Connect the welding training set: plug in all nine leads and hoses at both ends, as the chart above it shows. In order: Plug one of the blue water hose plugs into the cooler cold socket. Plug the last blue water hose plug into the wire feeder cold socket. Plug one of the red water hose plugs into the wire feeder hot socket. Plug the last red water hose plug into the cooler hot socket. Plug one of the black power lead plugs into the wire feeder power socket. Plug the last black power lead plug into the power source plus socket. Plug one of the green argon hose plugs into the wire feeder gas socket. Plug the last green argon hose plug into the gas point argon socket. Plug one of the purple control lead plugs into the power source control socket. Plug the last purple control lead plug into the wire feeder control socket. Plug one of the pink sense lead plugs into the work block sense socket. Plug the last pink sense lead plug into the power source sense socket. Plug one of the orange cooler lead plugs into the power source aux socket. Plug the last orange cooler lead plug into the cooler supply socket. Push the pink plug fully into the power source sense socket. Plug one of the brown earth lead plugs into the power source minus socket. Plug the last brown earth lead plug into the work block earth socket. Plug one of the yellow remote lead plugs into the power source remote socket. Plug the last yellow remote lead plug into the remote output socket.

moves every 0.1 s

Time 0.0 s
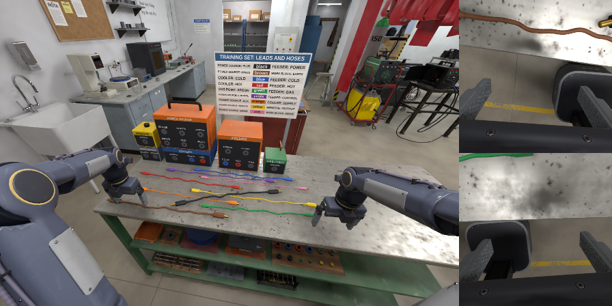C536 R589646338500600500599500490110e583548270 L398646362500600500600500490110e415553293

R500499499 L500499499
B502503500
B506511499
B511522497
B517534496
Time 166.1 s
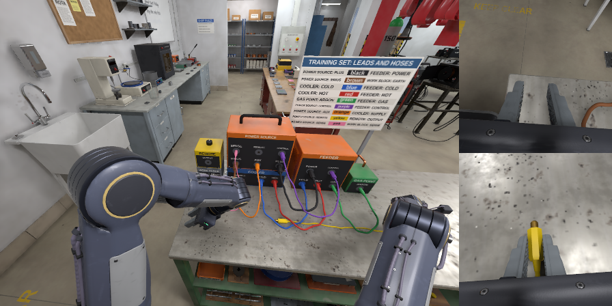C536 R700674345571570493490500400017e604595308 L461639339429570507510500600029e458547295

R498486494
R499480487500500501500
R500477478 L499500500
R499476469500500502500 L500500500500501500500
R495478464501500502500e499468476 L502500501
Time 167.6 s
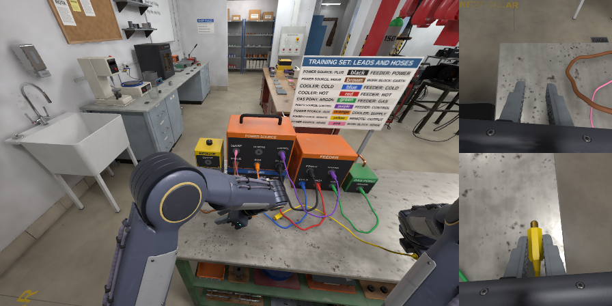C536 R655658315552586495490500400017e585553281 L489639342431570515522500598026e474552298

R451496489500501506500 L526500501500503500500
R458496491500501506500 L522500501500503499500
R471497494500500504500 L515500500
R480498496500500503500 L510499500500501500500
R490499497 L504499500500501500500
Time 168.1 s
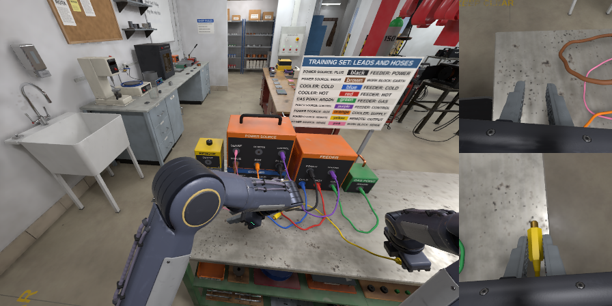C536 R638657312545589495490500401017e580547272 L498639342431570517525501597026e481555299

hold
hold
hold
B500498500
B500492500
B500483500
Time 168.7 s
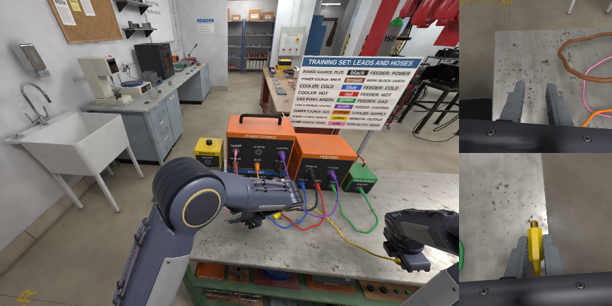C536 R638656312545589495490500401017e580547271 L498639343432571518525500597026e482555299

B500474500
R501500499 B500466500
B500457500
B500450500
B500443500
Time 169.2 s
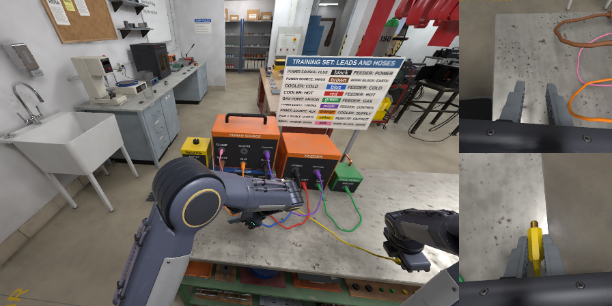C536 R639656312545589495490500401017e580547271 L498639343432571518525500597026e482555299

B500439500
L499500499 B500434500
B500432500
B500428501
B500428500
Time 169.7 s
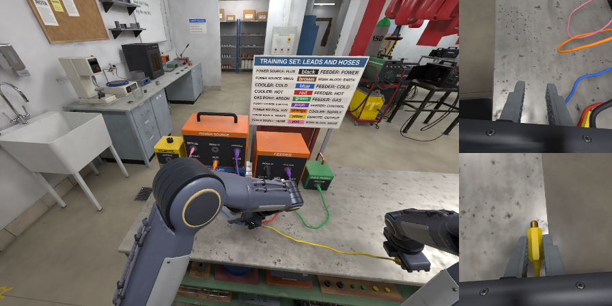C536 R638657312545589495490500401017e580547271 L498639343432571518525500597026e481555299

B500428500
B500430500
B500433500
B500436500
B500441500
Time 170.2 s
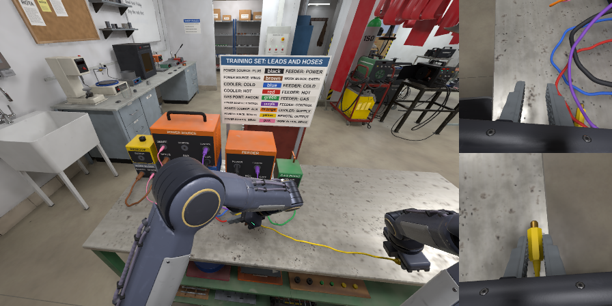C536 R638657312545589495490500401017e579547271 L498639343431571518525500597026e481555299

B500448500
B500454500
B500460500
B500469500
B500479500
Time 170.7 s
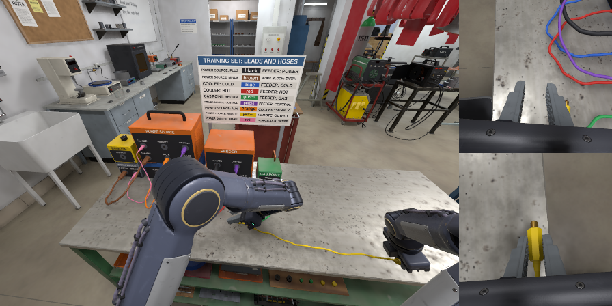C536 R637657312544589495490500401017e578547271 L497639343431571518525500597026e480555299

B500487500
hold
hold
hold
hold
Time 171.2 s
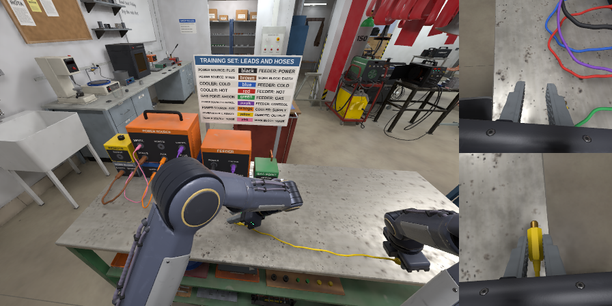C536 R638657312545589495490500401017e580547271 L498639343432571518525500597026e481555299

hold
hold
hold
L499503502
L500508506
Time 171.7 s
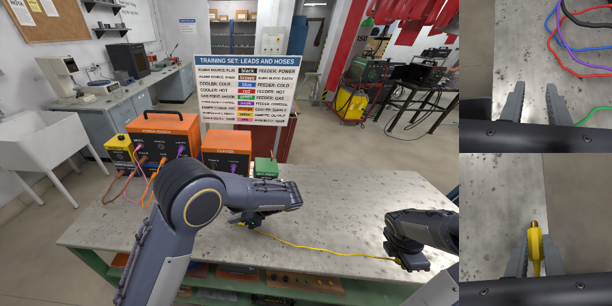C536 R638657312545589495490500401017e580547272 L498640343432571518525500597026e481555299

L501515511
L502522516
L502529520
L503533523
L503531522
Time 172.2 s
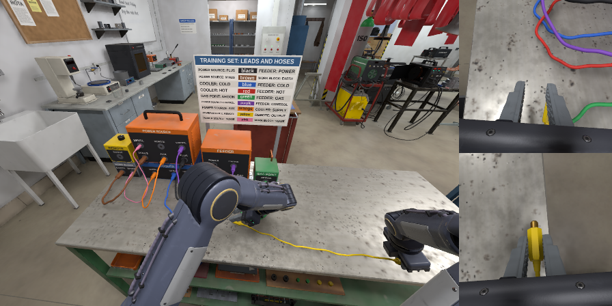C536 R638657312545589495490500401017e580547271 L500654353431570517525501597026e488564306

L503525519
L502518513
L500512508
L499505503
L499501501
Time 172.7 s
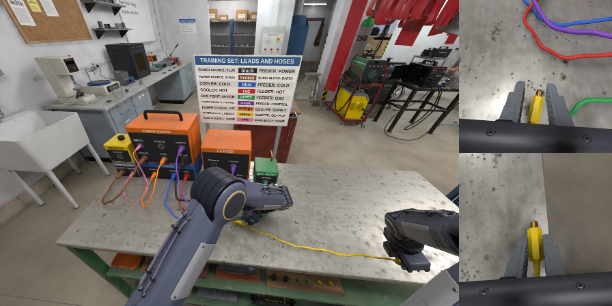C536 R638657312545589495490500401017e580547271 L501661359431571518525501597026e492571311

hold
hold
L501502499501503500500
L503505499501505500500
L506510499500508500500
L507514499500511499500
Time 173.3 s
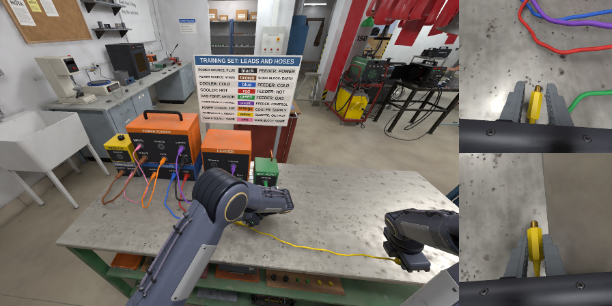C536 R638657312545589495490500401017e580547271 L502663359432570521530500595026e493571311

L506516499500509499500
L504515499500506500500e504507503
L502514499
L500513499
L499510499
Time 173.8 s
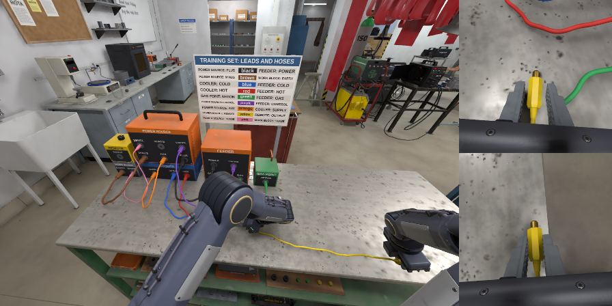C536 R638657312545589495490500401017e580547271 L505671359435571529541500591026e496575312

L499507499
hold
hold
L499499500501500499474
hold
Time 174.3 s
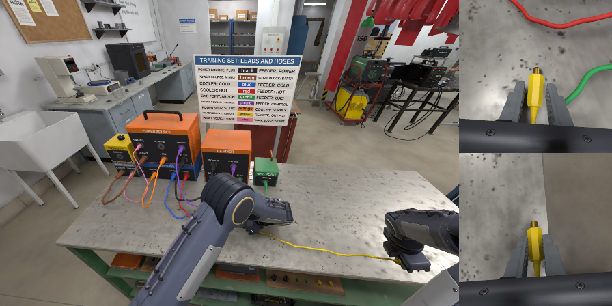C536 R638657312545589495490500401017e580547271 L505673359436571529541499591026e496576312

L499499499500500500500
hold
L499500499
hold
hold
hold
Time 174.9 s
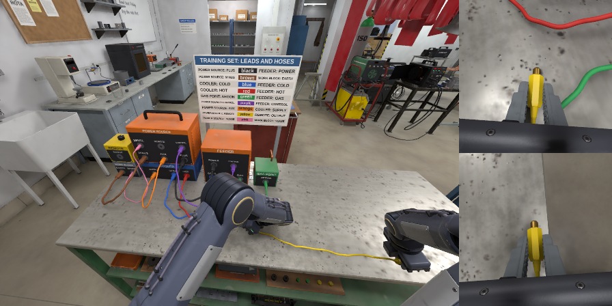C536 R638657312545589495490500401017e580547271 L505673359436571529541500591017e496576312

R499504499 L499494499
R499510499 L499487499
R499510499 L499475499
R498505499 L499465499
R498494499 L499455499
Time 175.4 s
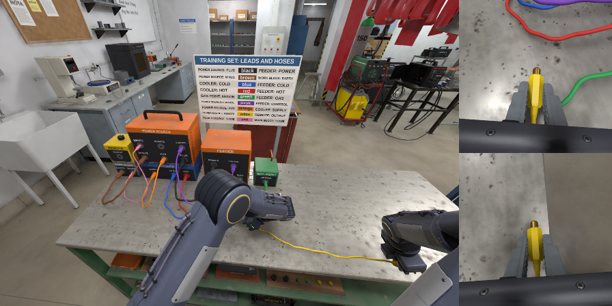C536 R638660312545589495490500401017e580548275 L505664359436571529541499591017e493570309

R499482499 L499448499e482477489
R499468499 L499444499e481477489
R498459499 L498445499e483480488
R496457501500499500500 L496448500500501500500
R492459504500498500500 L493451502500502500500
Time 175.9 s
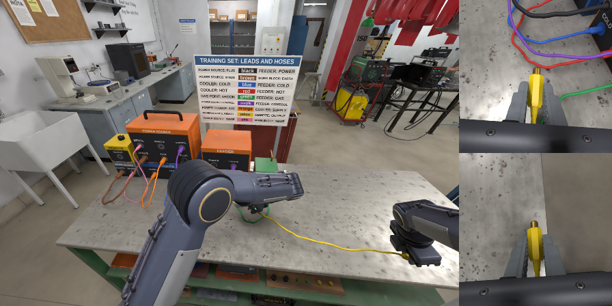C536 R637645312545589496490500400017e578544261 L504637359436571530542499591017e484559303

R483464508501495499500 L485460504500504501500
R474471512501492498500 L478472507500506501500
R464477518501489498500 L469482510500508500500
R456481522502487498500 L464489512500510500500
R452484524502486497500 L461494512500512500500
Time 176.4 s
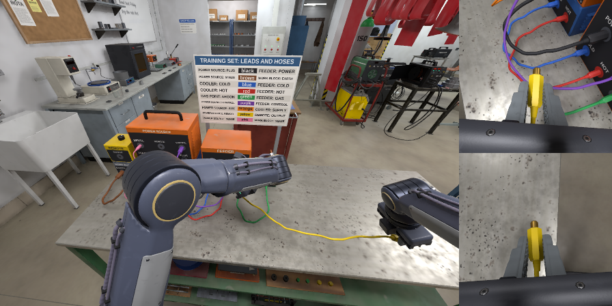C536 R623630320547588505506502400017e578543249 L492623363440571537552500585017e470550298

R450485523502486497500 L463495511500512500500
R450486523502486498500 L464496511500511500500
R450486524502486498500 L464496511500511500500
R449486523502486498500 L465496511500511500500
R448485523502485498500 L465495510500511499500
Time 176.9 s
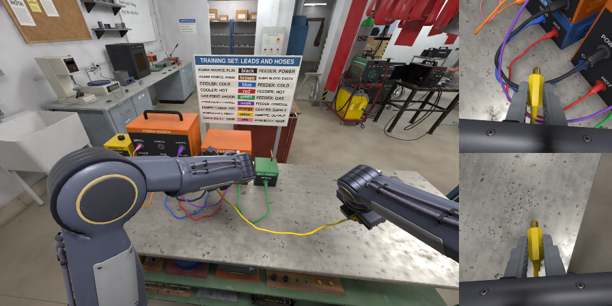C536 R600624332548586519529505404017e578543249 L475621369448571548568500573017e453545292

R450486521502486498500 L467496508500511499500
R450486521502487498500 L468496508500511500500
R450486521502487498500 L469496508500510500500
R449486522502487498500 L470496507500510500500
R448486521502487498500 L470496506501511500500
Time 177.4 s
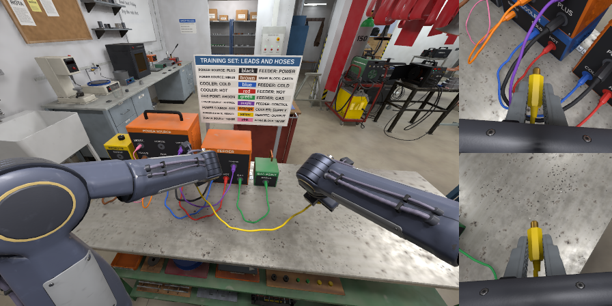C536 R570616345545582535554506416017e574542256 L457619375460571557582500557017e438543285

R449487519502487498500 L471496506501511500500
R448486519502486498500 L471495506500510500500
R448486519502487498500 L472496505500510500500
R448486518502487498500 L472496504500510500500
R447487518502487498500 L472496504500510500500
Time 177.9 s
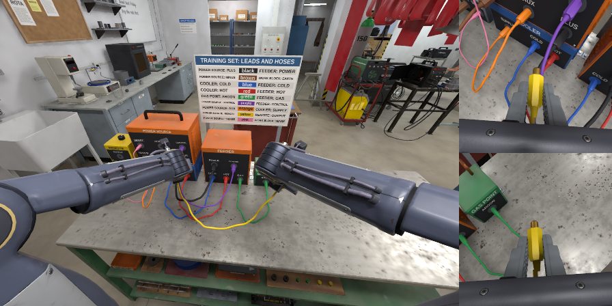C536 R543609355538579547573505432017e565541267 L442618378472571564592500540017e428543276

R448487517502488498500 L474496503500509500500
R446486517502487498500 L474496503500510500500
R447486516502487498500 L474496502500510500500
R447487515503487498500 L474496501500510500500
R447487514503488498500 L475496501500510500500
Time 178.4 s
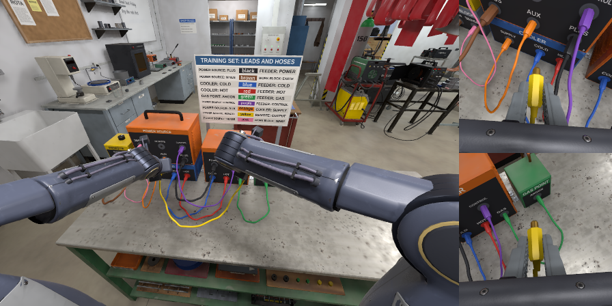C536 R515602365530576557587504450017e553543277 L428616380484571568597500523017e423543270

R449487513502488498500 L477496501500509500500
R455489512501489498500 L479496501500508500500
R462491510502491499500 L482496500500507500500
R473493507502493500500 L487497500500506500500
R483495504501495500500 L493497500500504501500
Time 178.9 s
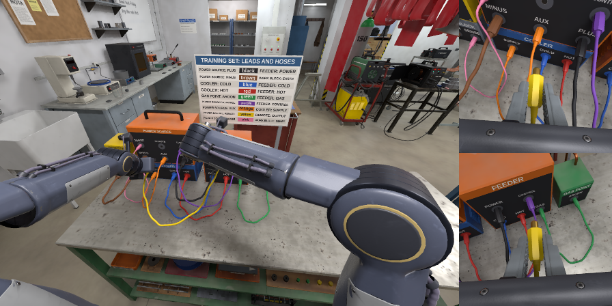C536 R493597371521574564594502466017e541546284 L418615381494572570600499509017e422543267

R492497501
hold
L501499498
hold
hold
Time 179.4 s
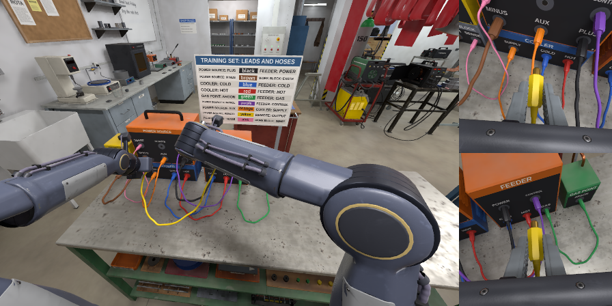C536 R490596372520574565595502468017e540547285 L417614381495572570600500508017e422543267

R501499499
L502499499
L503499498
hold
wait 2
L501499499 B500502500
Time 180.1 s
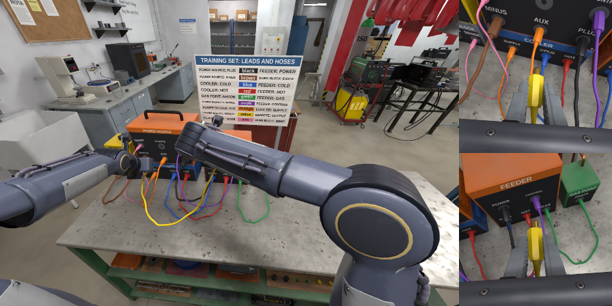C536 R490596372520574564595502468017e540547285 L417615381495572570600500508017e422543267

B500509500
B500520500
B500532499
B500543499
B500553499
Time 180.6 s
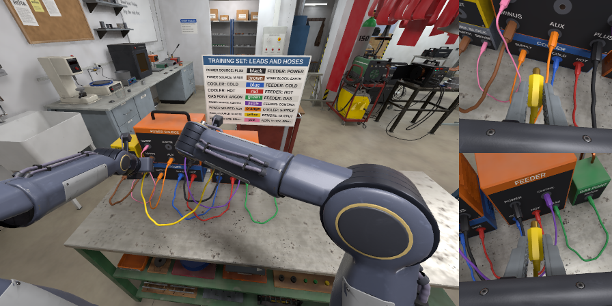C536 R490596372520574565595503468017e539547285 L417614381494572570600500508017e421543267

B500560499
B500564499
B500566499
B500566499
B500566499
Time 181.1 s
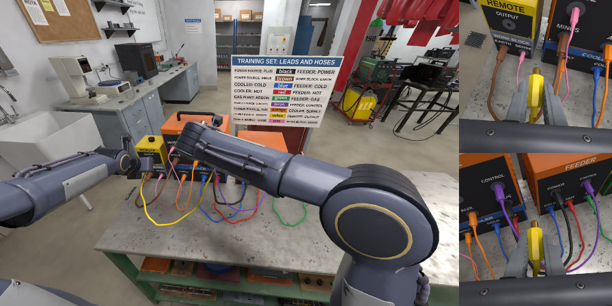C536 R490596372520574564595502468017e536547285 L417615381495572570600500508017e418543268

B500560499
B501554499
B501544499
B500534500
B499522500
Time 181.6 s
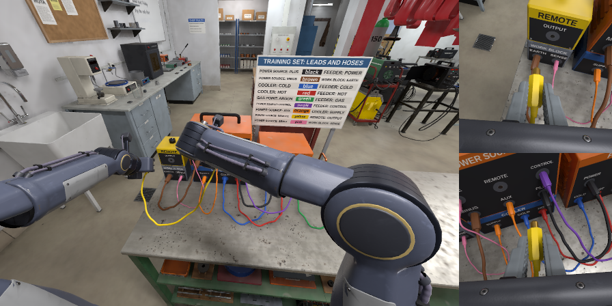C536 R491596372520574564595502468017e539547285 L418615381495572570600500508017e421543267

B500510500
hold
hold
hold
hold
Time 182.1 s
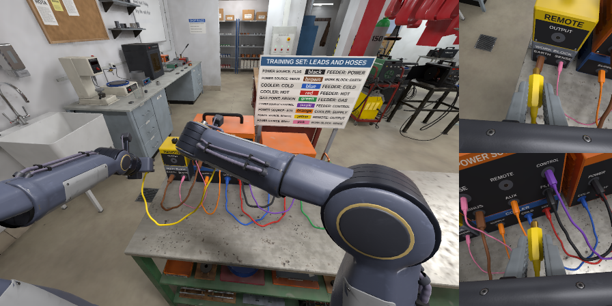C536 R490596372520574564595503468017e540547285 L417614381494572570600500508017e421543267

hold
hold
hold
R500503504500499500500 L503503503500501500500
R499509510500497500500 L505509508500502500500
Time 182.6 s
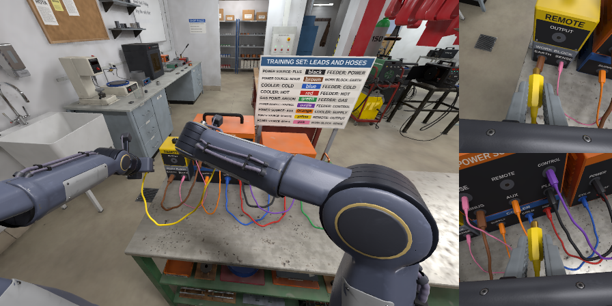C536 R490597372519574565595502469017e540547286 L417615382495572570600500507017e422543268

R498517519501495499500 L507517516500504500500
R497523526502493499500 L510524522500505500500
R495529534502491499500 L513531529500506500500
R495533539501490499500 L515535533500507500500
R495532537501491498500 L514534531500507500500
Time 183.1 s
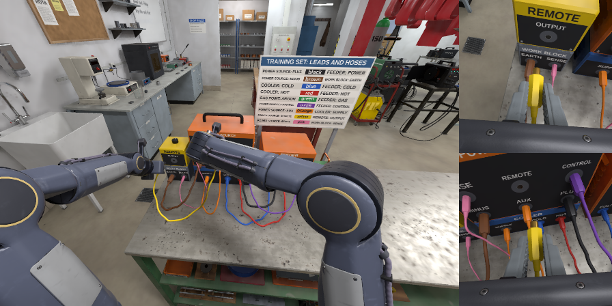C536 R488610387513572568598501481017e537553295 L423629395502572569600500498017e423547286

R496527531502492499500 L512529526501506500500
R497518521502494499500 L509519517501504500500
R499511513501496500500 L506512510500503500500
R500505506 L503504504
L502501501
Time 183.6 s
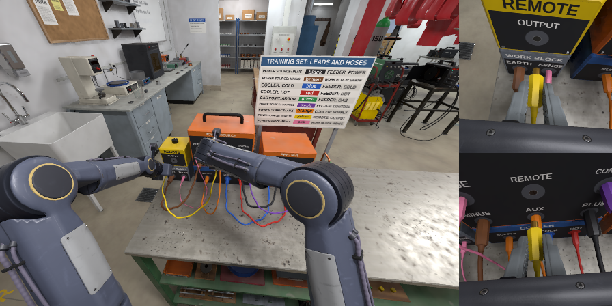C536 R486620398507571570600499490017e534559302 L426639403507572569600500491017e420553297

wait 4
R502499498 L500498499
hold
hold
hold
R502499503 L501498503501500500500
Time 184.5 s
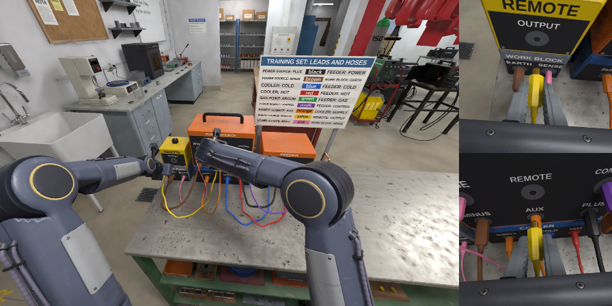C536 R486620398507571570600499490017e535558302 L426639404507572569600500491017e420553298

R503498508 L501497508
R503498514500499500500 L501497515502500500500
R504497518 L502496518
R504497518 L502497518502500500500
R503497516 L502496516
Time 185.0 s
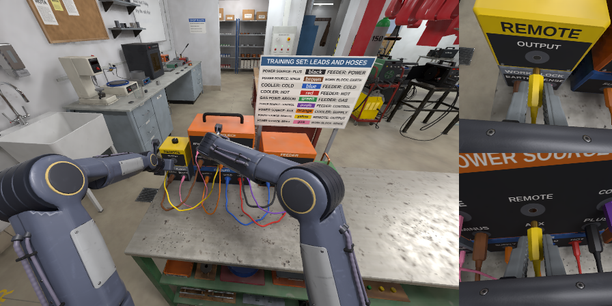C536 R487619406507571570600499491017e534562306 L426638411507570571600500491017e421556302

R502498513 L501498513
R502499511 L502498512
R502499511 L503499511
R503500513 L502498512
R503500512 L502498512
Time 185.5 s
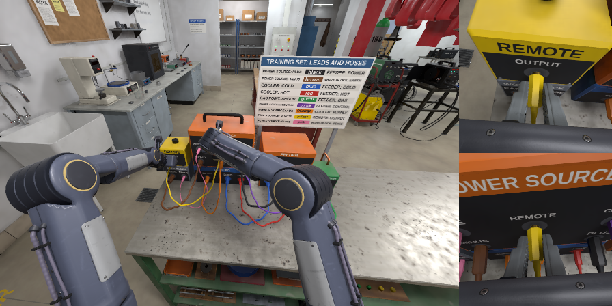C536 R488618412507572569600499491017e532567311 L427638418507571570600500491017e422559308

R502500513 L502498513
hold
R502500509
hold
hold
R502500506 L502498506
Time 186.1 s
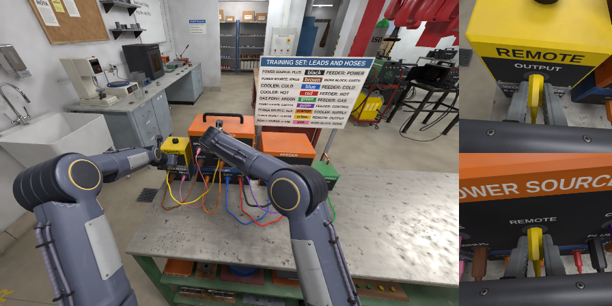C536 R488618414507572569600499491017e532568313 L427638420507571570600500491017e422560310

R502500502 L501498502
R501500499501500500500 L501498499501500500500
R501499496500500500500 L501498497
L501498496
hold
